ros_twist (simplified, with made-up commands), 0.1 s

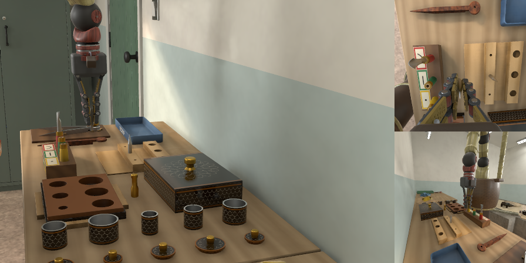R 413 318 133, 1 1 -100, 100 8 1, 8. Camera 345 -1112 449, 25 94 -25, 97 -25 1

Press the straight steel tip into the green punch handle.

twist: {linear: {x: -0.206, y: -0.063, z: 0.014}, angular: {x: 0.00, y: 0.00, z: 0.00}}
gripper: {position: 0.000}
